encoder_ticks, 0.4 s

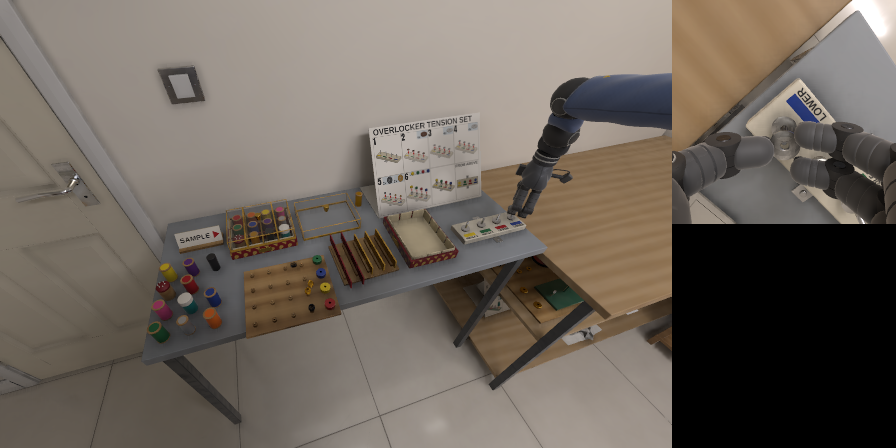R joints 109 47 -127 76 -70 17 -38, 873 -535 62, 1 0 -100, -92 39 -1, 13, tips 0 -19 159, 15 17 160, -15 16 160. Torso joints 654. Base. Head 4 43. Camera 140 -2 654, 72 6 -69, 7 -100 -1
3286,2583,600,2916,1257,2244,1611,13,0,-19,159,15,17,160,-15,16,160,654,0,0,2048,2096,2540

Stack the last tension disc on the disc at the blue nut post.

3277,2582,601,2913,1264,2241,1611,0,0,-16,158,15,15,159,-15,13,158,654,0,0,2048,2095,2540
